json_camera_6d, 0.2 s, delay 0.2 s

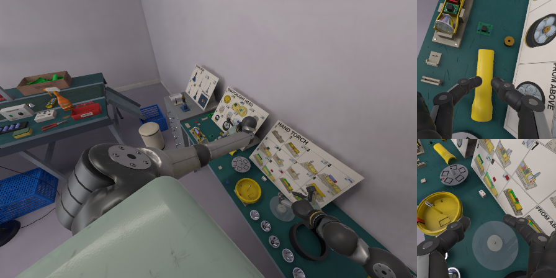R 352 246 614, -5 -12 99, 100 -4 4, 49, tips 0 -34 145, 23 103 129, 0 32 147, -23 100 131. L 129 -15 929, -35 28 90, 76 -47 44, 12, tips 0 16 145, 23 -102 129, 0 -14 146, -23 -101 131. Base. Head 46 46. Camera 764, 0 -69 -72
{"right": {"position": [0.352, 0.246, 0.614], "rotation": [-0.033, -0.992, -0.119, 0.998, -0.039, 0.042], "gripper": 0.049, "thumb": [0.000, -0.034, 0.145], "index": [0.023, 0.103, 0.129], "middle": [0.000, 0.032, 0.147], "ring": [-0.023, 0.100, 0.131]}, "left": {"position": [0.129, -0.015, 0.929], "rotation": [-0.545, -0.837, 0.051, 0.763, -0.470, 0.443], "gripper": 0.012, "thumb": [0.000, 0.016, 0.145], "index": [0.023, -0.102, 0.129], "middle": [0.000, -0.014, 0.146], "ring": [-0.023, -0.101, 0.131]}, "base": [0.000, 0.000, 0.000], "head": [0.798, 0.805]}

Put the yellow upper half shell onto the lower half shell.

{"right": {"position": [0.353, 0.246, 0.614], "rotation": [-0.033, -0.992, -0.119, 0.998, -0.039, 0.042], "gripper": 0.049, "thumb": [0.000, -0.034, 0.145], "index": [0.023, 0.103, 0.128], "middle": [0.000, 0.032, 0.147], "ring": [-0.023, 0.103, 0.129]}, "left": {"position": [0.135, 0.017, 0.966], "rotation": [-0.540, -0.841, 0.034, 0.763, -0.472, 0.442], "gripper": 0.042, "thumb": [0.000, 0.032, 0.145], "index": [0.023, -0.102, 0.129], "middle": [0.000, -0.030, 0.146], "ring": [-0.023, -0.103, 0.128]}, "base": [0.000, 0.000, 0.000], "head": [0.798, 0.805]}
